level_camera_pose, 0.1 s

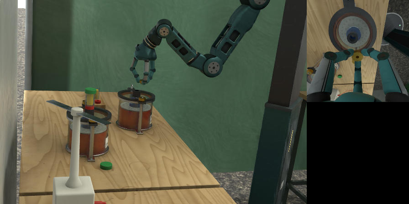R -2 443 1821, 0 100 -1, 95 0 -32, 22, tips 0 -20 152, 16 10 152, -17 10 152. Base. Camera 660, 3 28 96, 100 -9 0
R499611705500600499595500468022t500500500i500500500m500500500 B500500500

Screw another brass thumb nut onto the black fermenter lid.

R494609720499600500590501456008t500521489i473485482m526486483
